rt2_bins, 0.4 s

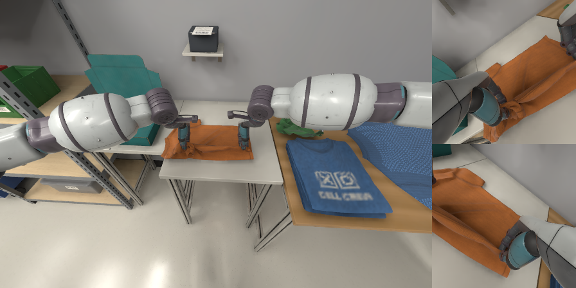R 684 -123 50, -32 0 -95, 95 1 -32, 0, tips 23 54 151, 31 71 154, 6 67 152. L 682 138 61, -22 1 -98, -97 5 22, 0, tips 23 -50 152, 29 -70 155, 6 -64 152. Base. Head 0 48. Camera 217 0 584, 67 0 -74, 0 -100 0

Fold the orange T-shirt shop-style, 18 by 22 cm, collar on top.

0 135 128 121 128 142 128 255 128 128 128 128 128 128 128 128 128 134 128 120 129 138 130 255 128 128 128 128 128 128 128 128 128 128 128 128 128 128
